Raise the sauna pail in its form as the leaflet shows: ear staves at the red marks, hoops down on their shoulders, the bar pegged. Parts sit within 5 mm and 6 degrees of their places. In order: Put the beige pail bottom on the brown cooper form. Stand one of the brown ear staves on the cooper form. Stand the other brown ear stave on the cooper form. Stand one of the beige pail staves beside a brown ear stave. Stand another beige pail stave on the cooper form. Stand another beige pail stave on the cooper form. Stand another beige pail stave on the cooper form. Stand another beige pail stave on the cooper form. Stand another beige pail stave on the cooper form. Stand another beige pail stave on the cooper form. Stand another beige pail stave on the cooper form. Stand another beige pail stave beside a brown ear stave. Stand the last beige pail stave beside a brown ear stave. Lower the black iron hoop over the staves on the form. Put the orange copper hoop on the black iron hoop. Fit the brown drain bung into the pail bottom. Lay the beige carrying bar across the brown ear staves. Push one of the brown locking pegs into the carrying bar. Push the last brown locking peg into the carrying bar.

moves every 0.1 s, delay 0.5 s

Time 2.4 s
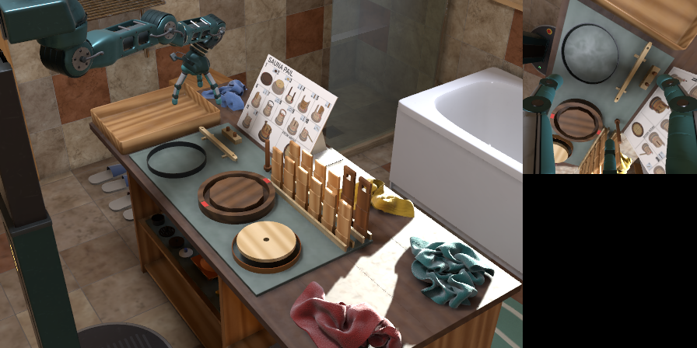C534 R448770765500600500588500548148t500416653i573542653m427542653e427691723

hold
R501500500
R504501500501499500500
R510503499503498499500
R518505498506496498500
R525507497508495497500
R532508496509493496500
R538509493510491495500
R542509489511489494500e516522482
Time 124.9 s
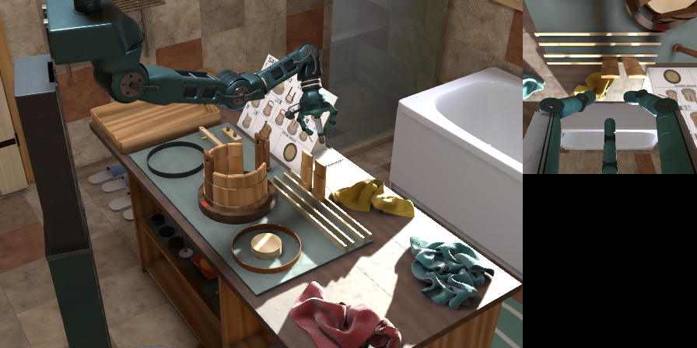C534 R546766695519597512494489599049t500467653i528516652m472516652e481714667

R500524500e500522500
R500526500e500522500
R500523500e500520500
R500520500e500519500
R500518500e500519501
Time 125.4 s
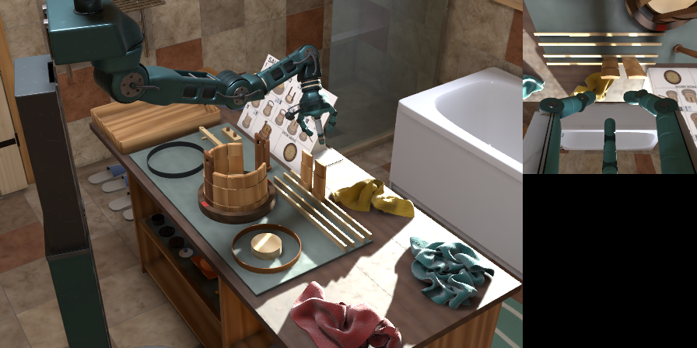C534 R546769695519597512494489599049t500467653i528516652m472516652e481717667

R500519500e500520501
R500520500e500521500
R500517500e500520500
R500511500e500516501
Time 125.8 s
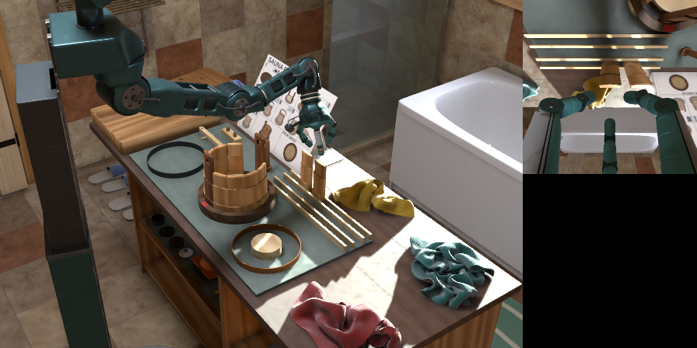C534 R546779695519597512494489599049t500467653i528516652m472516652e481726667

Re500508501
hold
hold
hold
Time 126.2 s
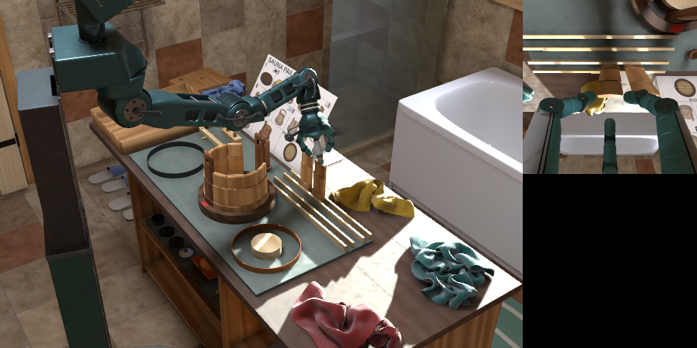C534 R546787695519597512494489599049t500467653i528516652m472516652e481735667

hold
R500511499t500506500i496498500m504497500
R500520499t500512500i491495500m509495500
R500524499t500513500i490494500m510494500
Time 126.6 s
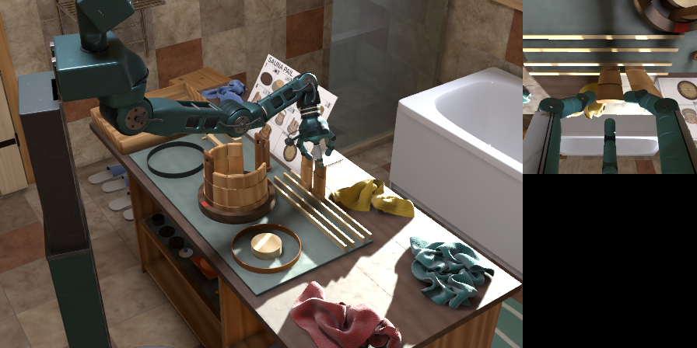C534 R546789695519597512494489599049t500467653i528516652m472516652e481737667

R501520500500501500500t500513500i490494500m510494500
R500513500t500506500i491495500m509495500
Rt500504500i496498500m504497500
Rt500502499m501499499
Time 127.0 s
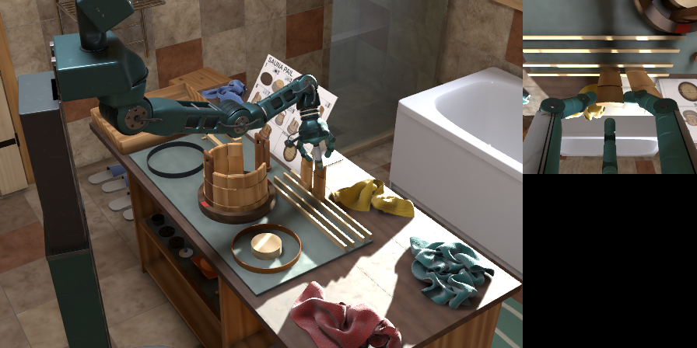C534 R546793695519597512494489599040t500473653i525514652m475514652e481737666

Rt500506497i495497497m506497496
R500500500t500509496i490494494m511494494
Rt500510495i487493492m514492492
Ri490495494m514492492
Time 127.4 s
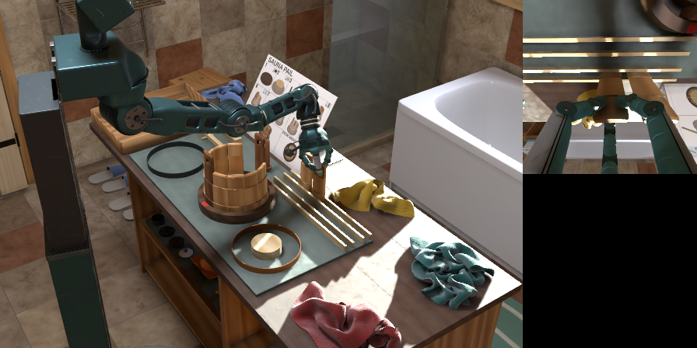C534 R546799695519597512495489599018t500484653i515509653m484509653e481737667

R500498500t500506497i492496496
R500489500m514492493
R500480499i493497497
R501478494500500497500i492497497
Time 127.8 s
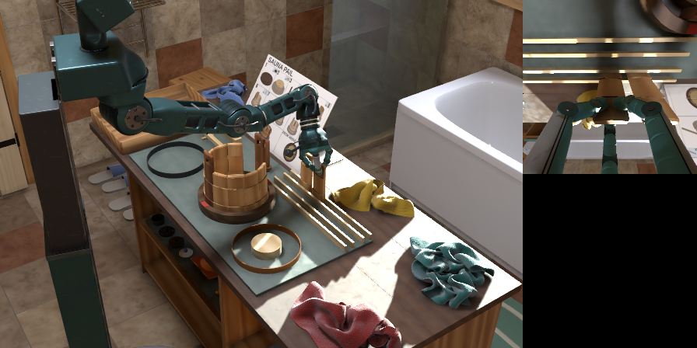C534 R546799695519598512495489599012t500489651i511506650m485509652e481737667

R501482488500501494500i492498496m515492492
R498490480502502489500i493499497m516491492
R496496473504504485500i493499497m515492492
R492502466507508482500i493499497
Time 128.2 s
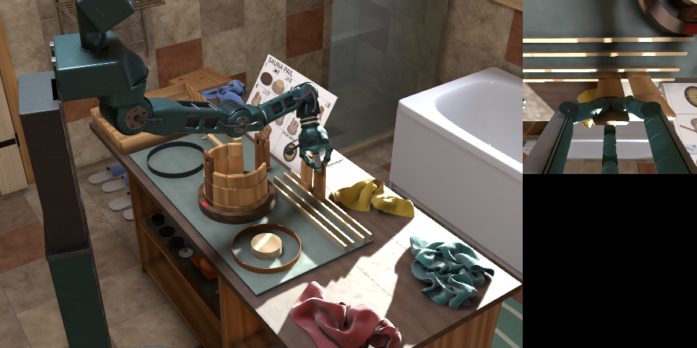C534 R546795695519597512495489599010t500490650i510506650m484509652e481737667

R490504463511512480500t499504498i493500497
R488509463515518480500t499504498i493500497
R488511465518523481500t499504498i493500497
R490511471519527483500t499504498i493501497
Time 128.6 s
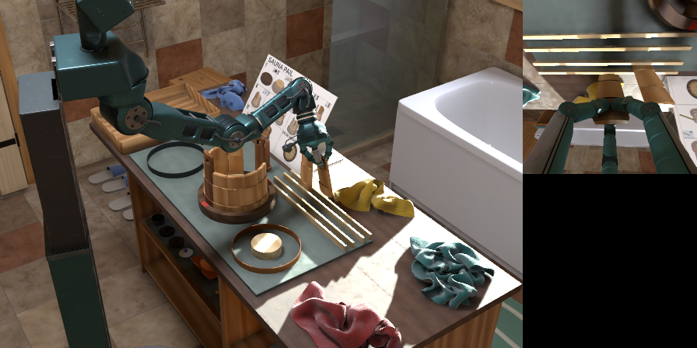C534 R546790688533593514496487599010t500490650i510506650m484509652e475753660

R492510478520528486500t499504498i493501496
R495509484521529489500t499504498i493501496
R497508488521530491500t499504498i493501497
R499506493522530493500t499504498i493501497m515491491
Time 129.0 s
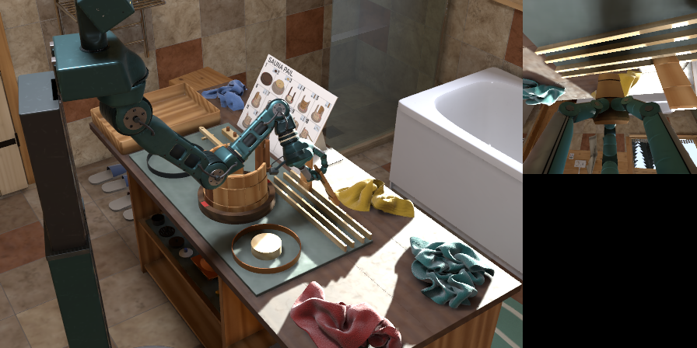C534 R543792672562576519514465593010t500490650i510506650m484509652e460773646

R500504498522530494500t499503499i493502498
R501501502522530496500t499503499i493502498
R500499506522530497500t499503498i493502498
R499498510522531498500t499504498i493503498m516491491
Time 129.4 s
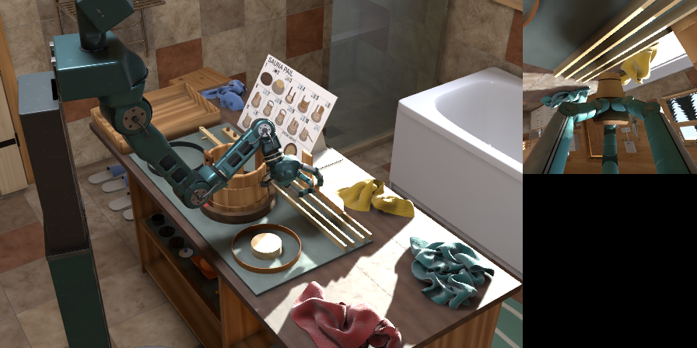C534 R541796664580560509540437566010t500490650i510506649m484509652e451779640

R496497513522531499500t499503498i493503498
R494494515522531500500t499503499i493503498
R492493517521531501500t499503499i493503498
R490491519521531503500t499503499i493503498
